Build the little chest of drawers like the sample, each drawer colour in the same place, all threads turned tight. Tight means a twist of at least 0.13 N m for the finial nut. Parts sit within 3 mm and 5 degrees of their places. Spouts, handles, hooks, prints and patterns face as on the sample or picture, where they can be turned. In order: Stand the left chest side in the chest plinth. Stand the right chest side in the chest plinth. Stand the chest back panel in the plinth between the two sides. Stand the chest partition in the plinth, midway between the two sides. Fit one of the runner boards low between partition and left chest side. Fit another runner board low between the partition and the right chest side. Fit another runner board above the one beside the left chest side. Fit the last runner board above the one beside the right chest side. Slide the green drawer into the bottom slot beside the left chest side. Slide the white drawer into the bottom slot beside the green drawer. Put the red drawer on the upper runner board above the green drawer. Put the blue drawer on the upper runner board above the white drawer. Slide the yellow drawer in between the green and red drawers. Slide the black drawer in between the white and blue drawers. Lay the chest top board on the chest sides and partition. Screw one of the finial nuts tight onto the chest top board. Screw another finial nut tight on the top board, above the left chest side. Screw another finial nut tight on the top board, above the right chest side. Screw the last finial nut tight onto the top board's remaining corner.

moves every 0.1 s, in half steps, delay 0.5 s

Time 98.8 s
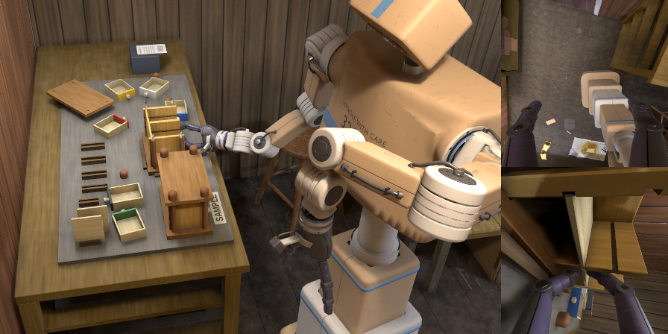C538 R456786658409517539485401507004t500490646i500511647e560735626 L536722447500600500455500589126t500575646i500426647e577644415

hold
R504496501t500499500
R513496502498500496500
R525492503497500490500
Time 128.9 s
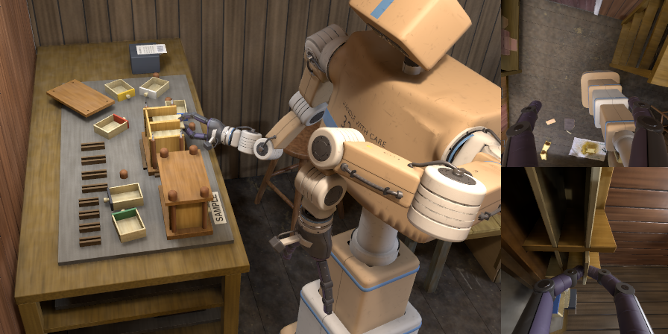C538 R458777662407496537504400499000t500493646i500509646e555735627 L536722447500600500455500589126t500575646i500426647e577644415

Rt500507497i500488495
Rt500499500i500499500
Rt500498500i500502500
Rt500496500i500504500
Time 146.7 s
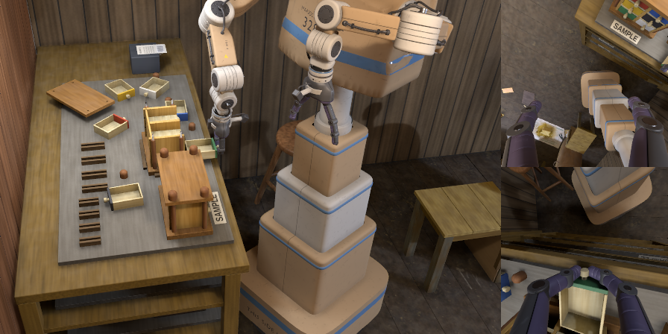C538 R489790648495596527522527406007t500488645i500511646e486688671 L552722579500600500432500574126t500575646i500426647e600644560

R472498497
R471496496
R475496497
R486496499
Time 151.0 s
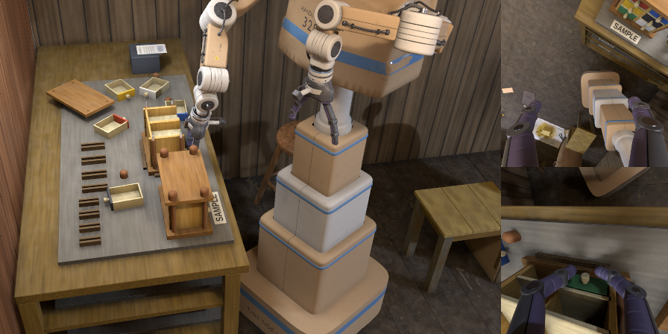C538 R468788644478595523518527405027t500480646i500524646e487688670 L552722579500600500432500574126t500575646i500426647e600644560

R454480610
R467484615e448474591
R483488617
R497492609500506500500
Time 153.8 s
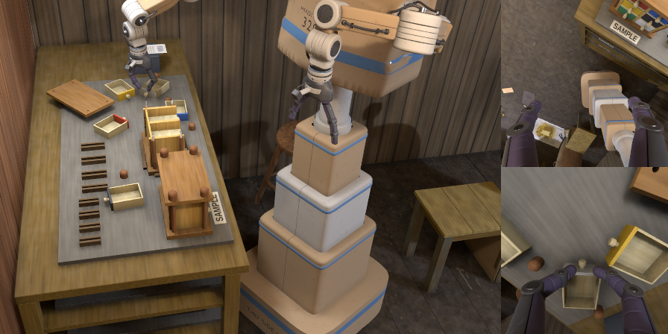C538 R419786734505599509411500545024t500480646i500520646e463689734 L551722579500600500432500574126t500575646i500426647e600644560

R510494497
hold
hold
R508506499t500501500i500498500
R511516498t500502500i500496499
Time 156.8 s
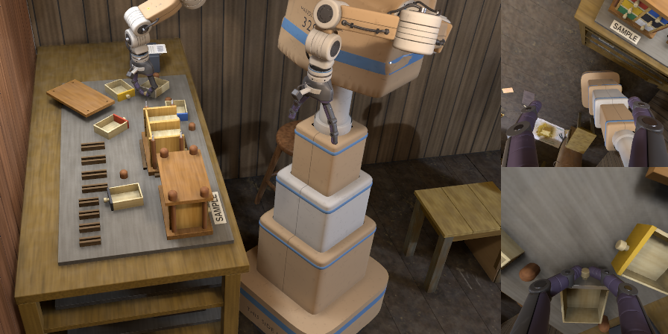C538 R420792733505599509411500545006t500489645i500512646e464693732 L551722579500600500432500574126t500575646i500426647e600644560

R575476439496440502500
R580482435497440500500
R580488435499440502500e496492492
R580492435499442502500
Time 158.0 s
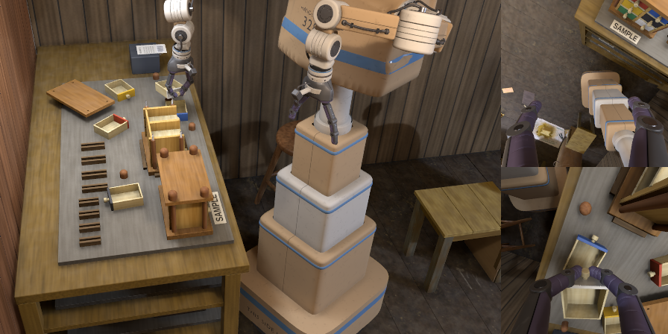C538 R455775703491600503420494440007t500490645i500513646e464678747 L551722579500600500432500574126t500575646i500426647e600644560

R577506440505444506500e519502370
R568508445507448508500e526520390
R556512457505456506500
R535520473504466505500
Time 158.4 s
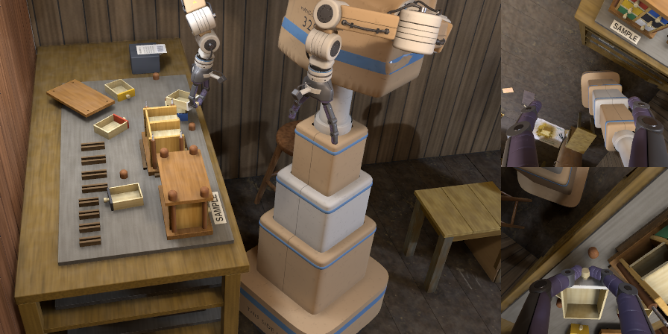C538 R472775689486599500453493412007t500490645i500513646e461680729 L551722579500600500432500574126t500575646i500426647e600644560

R513526489502474504500
R497530498503478502500
R484534498502478504500
R472532497502484504500
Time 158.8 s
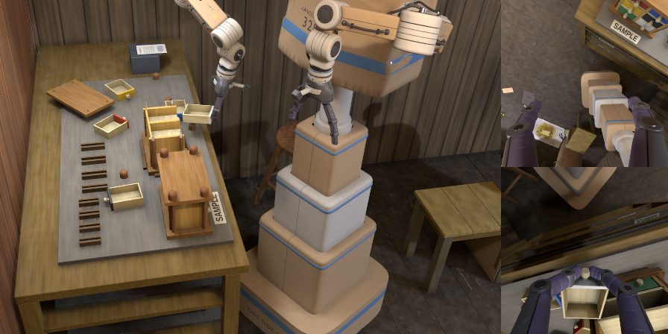C538 R488777675481598497492496400007t500490645i500513646e464683703 L552722579500600500432500574126t500575646i500426647e600644560

R471524496502492501500
R480510497
R493500500
hold
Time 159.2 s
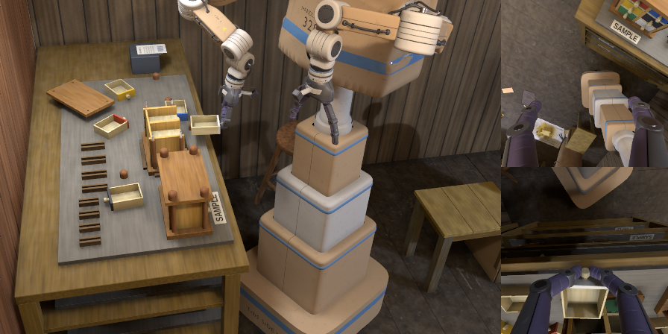C538 R492783671479598496514499401006t500490645i500513646e467688697 L552722579500600500432500574126t500575646i500426647e600644560

R504496501499500502500
hold
hold
R502498501
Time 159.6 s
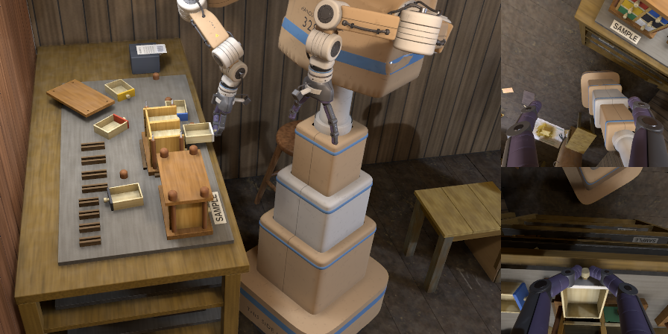C538 R486789670478597496522501402006t500490645i500513646e467691701 L552722579500600500432500574126t500575646i500426647e600644560

hold
R499500502
R496502502498498499500
R495502504497496498500
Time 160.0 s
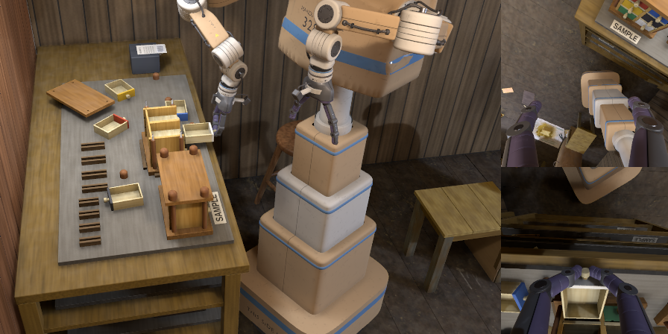C538 R486789670478597495522500402006t500490645i500513646e467691701 L552722579500600500432500574126t500575646i500426647e600644560

R498500503
hold
hold
hold
hold
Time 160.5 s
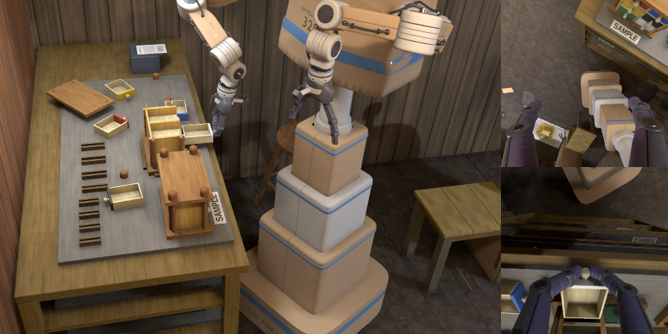C538 R485790670478597494523499403006t500490645i500513646e466691702 L552722579500600500432500574126t500575646i500426647e600644560

R502498501
R500498503
hold
R502498501
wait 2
R497496500
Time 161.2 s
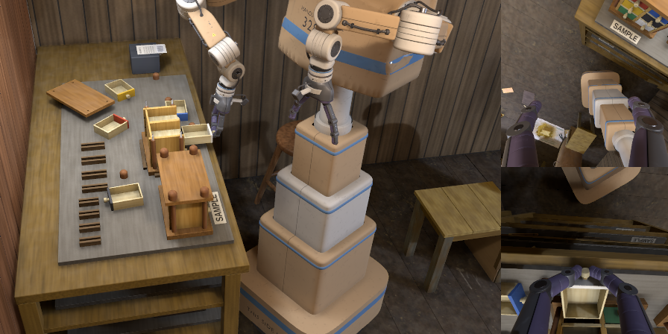C538 R485790670479598493524499403006t500490645i500513646e466691704 L552722579500600500432500574126t500575646i500426647e600644560

R492496497
R490496497
R488496499
R488496499
R487498498
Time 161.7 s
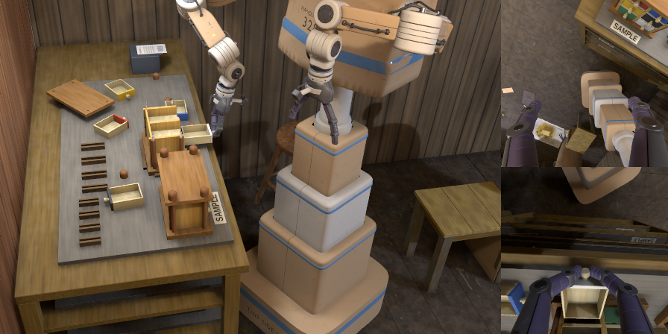C538 R485790670479598493524499403006t500490645i500513646e466691704 L552722579500600500432500574126t500575646i500426647e600644560

R475498494
R462496492
R453496490e495484506
R451496489
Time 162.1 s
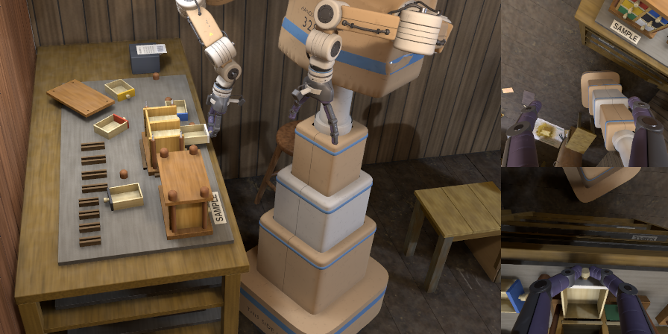C538 R482790669479598494524499403006t500490645i500513646e465690705 L552722579500600500432500574126t500575646i500426647e600644560

R449496488
R451496489
R459496492
R466498492
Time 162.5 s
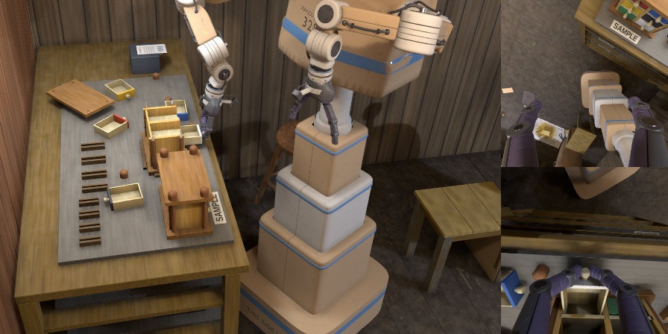C538 R475790668479598494524499403006t500490645i500513646e464689707 L552722579500600500432500574126t500575646i500426647e600644560

R476498495
R485496497
hold
R500498500
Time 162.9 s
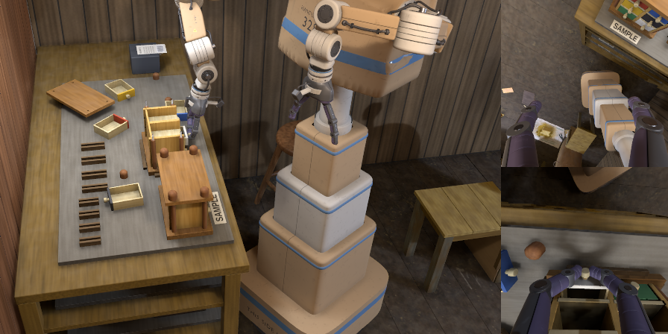C538 R464790665479598494524499403006t500490645i500513646e463687709 L552722579500600500432500574126t500575646i500426647e600644560

R502498501
Rt500522489i500467480
Rt500517492i500474486
Rt500506498i500490497
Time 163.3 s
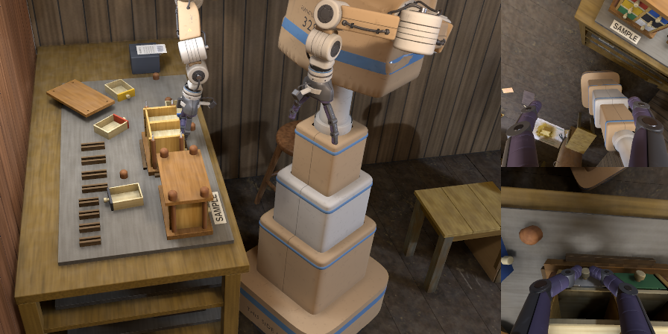C538 R459790664479598494524499403006t500490645i500513646e463686709 L552722579500600500432500574126t500575646i500426647e600644560

Rt500499500i500501500
Rt500497500i500503500
Rt500495500i500505500
Rt500488500i500510500
Rt500490500i500508500
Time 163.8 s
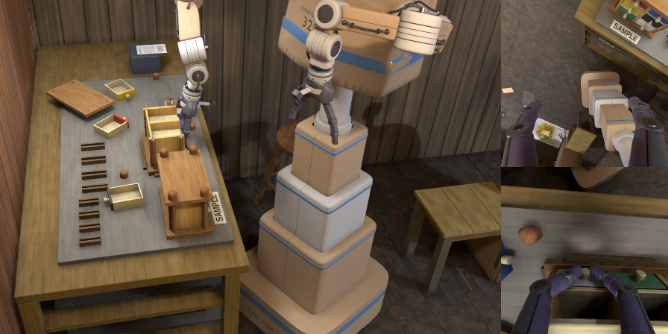C538 R459790664479598493524499403007t500489646i500513646e463686709 L552722579500600500432500574126t500575646i500426647e600644560

Ri500505500
hold
hold
R506496502
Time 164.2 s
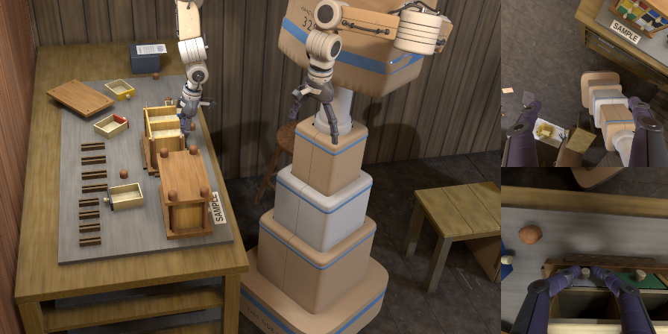C538 R459790664479598493524499403013t500486646i500516646e463686709 L552722579500600500432500574126t500575646i500426647e600644560

R519490504
R533484509
R542478511502496501500
R544476510500494500500
R530474510500492500500
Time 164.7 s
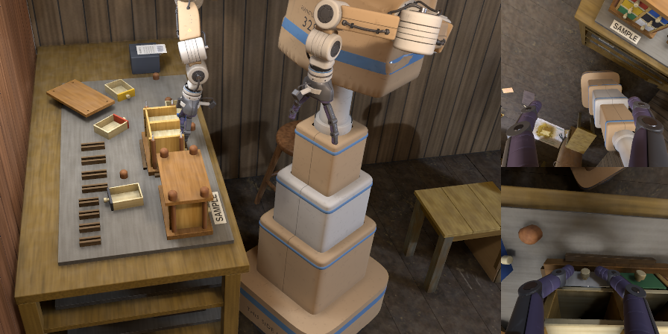C538 R459790664479598493524499403030t500476646i500523647e463686709 L552722579500600500432500574126t500575646i500426647e600644560

R507474515500492500500
R483480530499488502500e490478537
R464486553499484502500
R447492572499478502500
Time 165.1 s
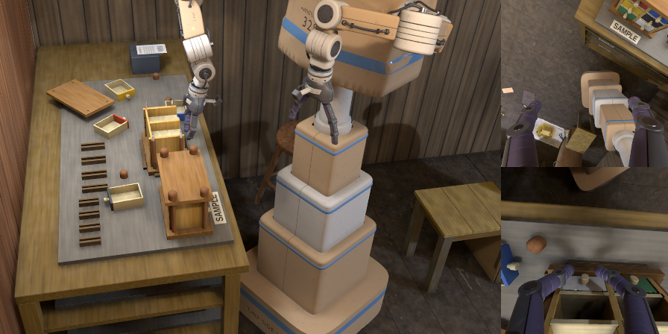C538 R465787665479598493525499403030t500476646i500523647e463685710 L552722579500600500432500574126t500575646i500426647e600644560

R436494584498476503500
R426496584496474505500
R417498573496472505500
R404496556496472505500
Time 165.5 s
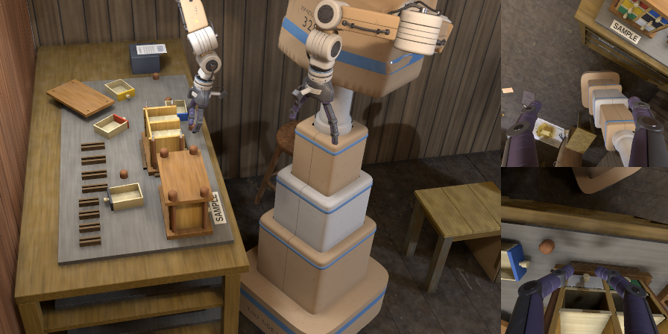C538 R466783669479597491532498405030t500476646i500523647e462682714 L552722579500600500432500574126t500575646i500426647e600644560

R396496540496470505500
R391496519498472506500
R391498507498474506500
R397504498497474508500
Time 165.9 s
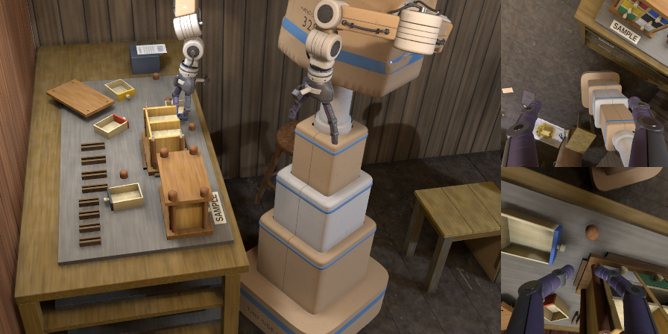C538 R452782686479597486548498412030t500476646i500523647e462679738 L552722580500600500432500574126t500575646i500426647e600644560

R408510497498476509500
R437516498498480509500
R467520498498486506500
R488512499
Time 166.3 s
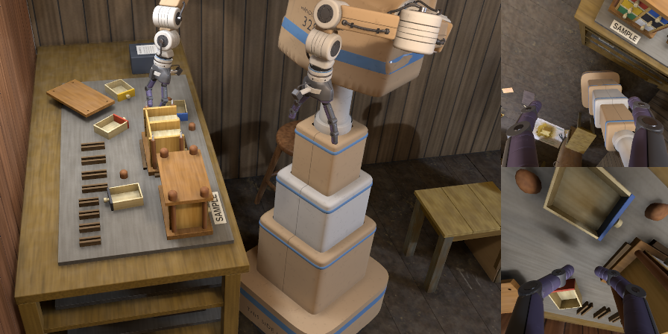C538 R430782695480596479565497424030t500476646i500523647e464678746 L551722579500600500432500574126t500575646i500426647e600644560

hold
hold
R504496501
hold
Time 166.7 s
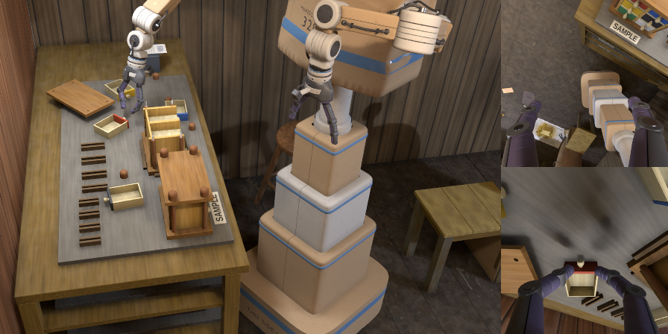C538 R410785694480594474578499437030t500476646i500523647e462683736 L551722579500600500432500574126t500575646i500426647e600644560

R503502500
R502510497
R502516494
R500516493
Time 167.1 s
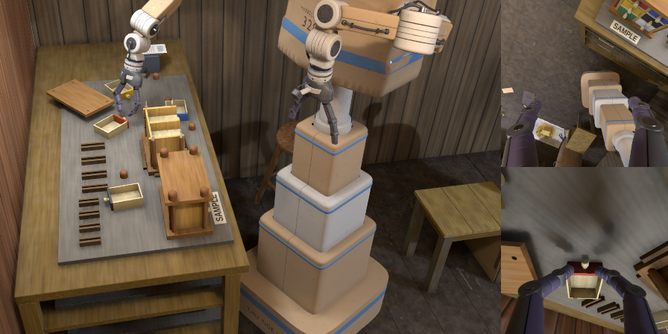C538 R408787694479594473580500439030t500476646i500523647e462685734 L552722579500600500432500574126t500575646i500426647e600644560

R499518494
R499516494
R502510497
R503502500
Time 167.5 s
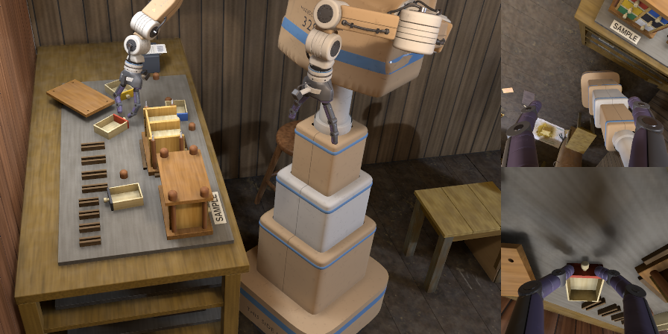C538 R408789694479594473579500439030t500476646i500523647e462686733 L551722579500600500432500574126t500575646i500426647e600644560

hold
hold
hold
hold
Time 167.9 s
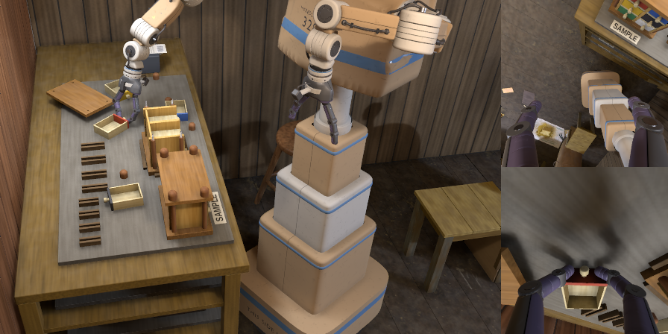C538 R407793692479594473579500439030t500476646i500523647e463691729 L551722579500600500432500574126t500575646i500426647e600644560

hold
R503494500
hold
R504494501
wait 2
Rt500505500i500495500
hold
Ri500495500
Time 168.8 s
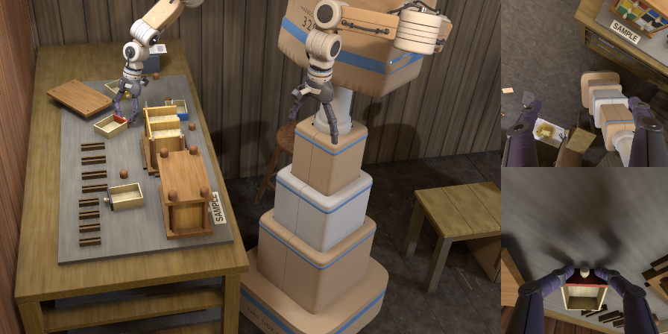C538 R407794692479594473579500439030t500476646i500523647e463691728 L551722579500600500432500574126t500575646i500426647e600644560

Rt500505500i500495500
Ri500495500
Rt500505500i500495500
Rt500505500i500495500
Rt500505500i500495500
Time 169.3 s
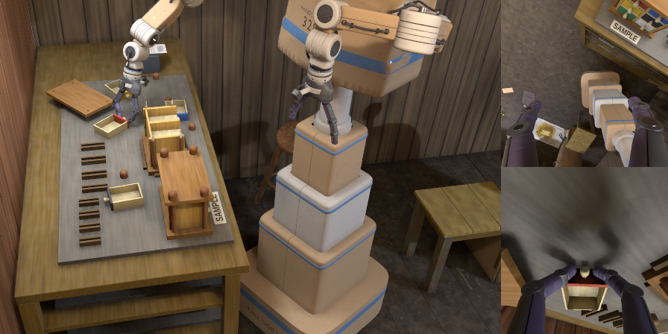C538 R407794692479594473579500439023t500480646i500519647e463691729 L551722579500600500432500574126t500575646i500426647e600644560

Rt500503499i500494498
Rt500511495i500481491
Rt500519490i500470483
Rt500522488i500468480
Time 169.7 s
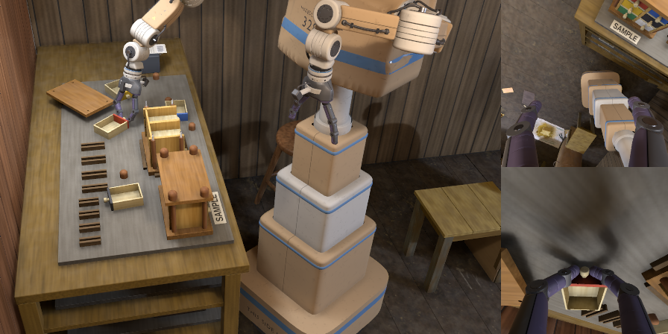C538 R407794692479594473579500439013t500485646i500514647e463691729 L551722579500600500432500574126t500575646i500426647e600644560

R504492498t500522488i500468481
R506476499
R504460501
R506456499500502500500
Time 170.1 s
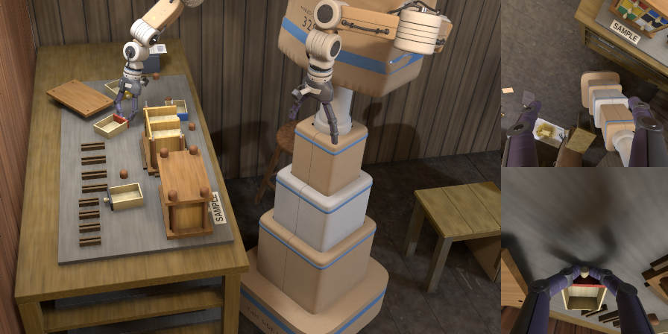C538 R407794692479594473579500439008t500487646i500512646e463691729 L551722579500600500432500574126t500575646i500426647e600644560

R512456497500504500500
R526444489500508500500
R539428484500512500500
R552412476500516503500e502444538
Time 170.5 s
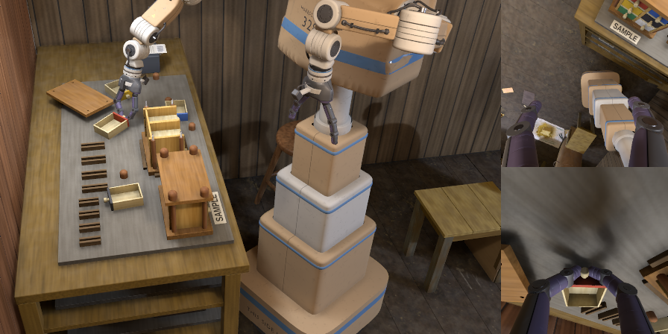C538 R407791692479594473579500439007t500488645i500512646e463690730 L551722579500600500432500574126t500575646i500426647e600644560

R563402472500518503500e503446532
R568400468500518500500e505454524 Le496498502
R568406468500518500500e502462507
R576412464499518502500e501462496
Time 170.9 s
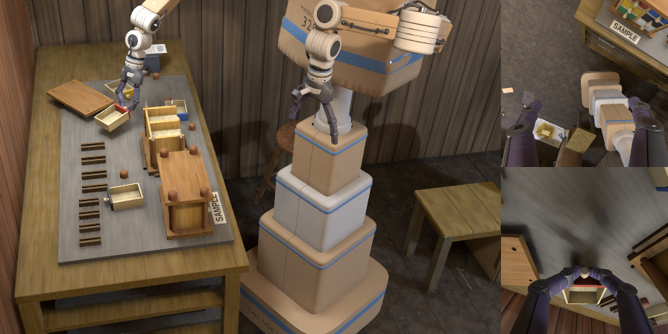C538 R410780691478594474576500436007t500488645i500512646e462682736 L551722579500600500432500574126t500575646i500426647e600644560

R585418458499520502500
R594438457500520500500
R602452453499520502500
R607474449499518502500e491464404
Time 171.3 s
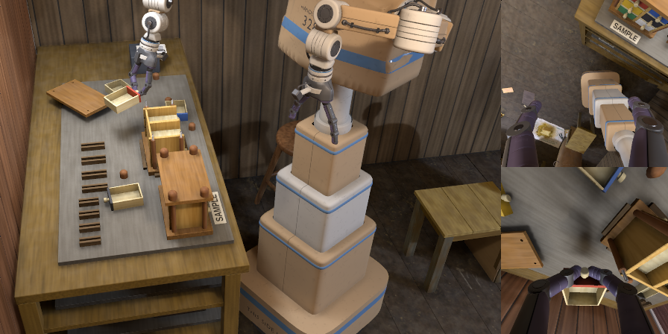C538 R423760685473593477567502426007t500488645i500512646e463670745 L552722579500600500432500574126t500575646i500426647e600643560

R614492447499518502500e500454368
R614508447499520502500e515452345
R608522451499520502500e535460334
R607536452499520502500e553486328
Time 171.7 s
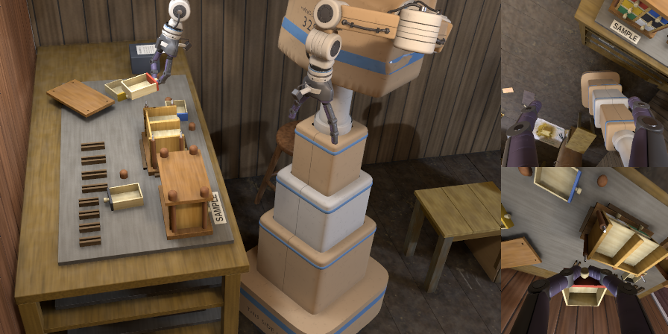C538 R441745676468592480556502417007t500488645i500512646e463663741 L552722579500600500432500574126t500575646i500426647e600643560

R603548454498518503500e576502330
R595558458498518503500e586530350
R587564462496518502500e585554378
R573560469496516502500e572556412
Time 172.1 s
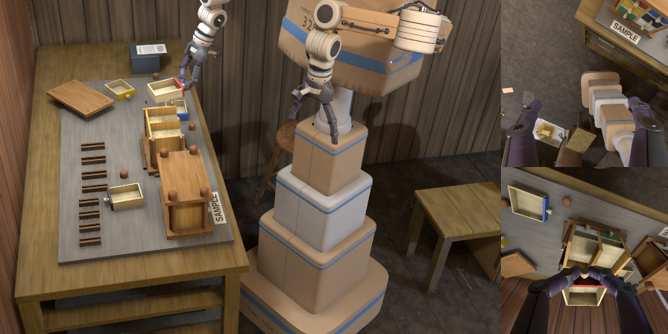C538 R464745665463591484544502410007t500488645i500512646e463654716 L551722579500600500432500574126t500575646i500426647e600643560

R553550475496512502500e558550441
R526536485497508500500
R500524493497504500500
R481520496
